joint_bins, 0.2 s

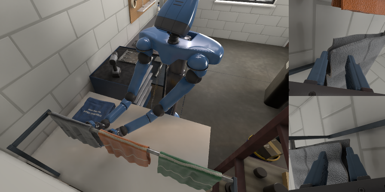R joints -2 34 60 23 29 -103, 824 -238 1070, 85 -17 51, 53 14 -84, 37. L joints -28 42 41 30 51 -136, 772 -59 1061, 81 0 59, -58 -15 80, 36. Torso joints 586. Base. Camera 918 400 1902, -54 -41 -74, -58 81 -2

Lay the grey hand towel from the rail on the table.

128 131 127 130 126 126 98 129 129 130 128 125 127 97 128 128 128 128
